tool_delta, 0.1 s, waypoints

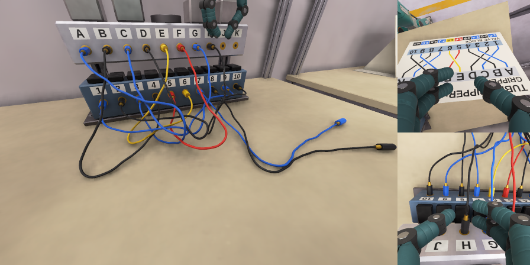R 55 -3 412, -9 100 -1, -89 -8 -45, 21, tips 0 -20 145, 12 19 146, -12 18 146. L -480 -164 -97, -1 100 -2, -100 -1 -4, 27, tips 0 22 146, 12 -21 147, -12 -21 147. Base. Head -20 35. Camera 199, 0 58 81, 100 0 0

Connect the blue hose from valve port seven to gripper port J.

R522488488500500509501t500499500i500500500m500501500 L500499501500500500499t500499500i500501500m500500500 B500500500
